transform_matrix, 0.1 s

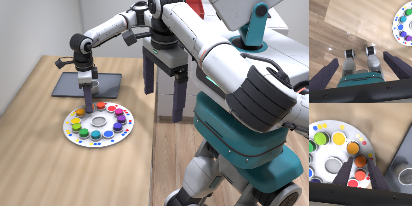R 370 -458 39, 0 0 -100, -34 -94 0, 42. L 304 -30 302, 0 0 -100, 0 -100 0, 128. Base. Camera 660 530 790, -41 -69 -59, -87 50 2
right matrix: 0.940 -0.342 0.000 0.370 -0.342 -0.940 0.003 -0.458 -0.001 -0.003 -1.000 0.039; gripper: 0.042
left matrix: 1.000 0.002 0.000 0.304 0.002 -1.000 -0.001 -0.030 0.000 0.001 -1.000 0.302; gripper: 0.128
base: 0.000 0.000 0.000

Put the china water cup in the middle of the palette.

right matrix: 0.924 -0.382 0.000 0.366 -0.382 -0.924 0.003 -0.466 -0.001 -0.002 -1.000 0.065; gripper: 0.066
left matrix: 1.000 0.002 0.001 0.304 0.002 -1.000 -0.002 -0.030 0.001 0.002 -1.000 0.302
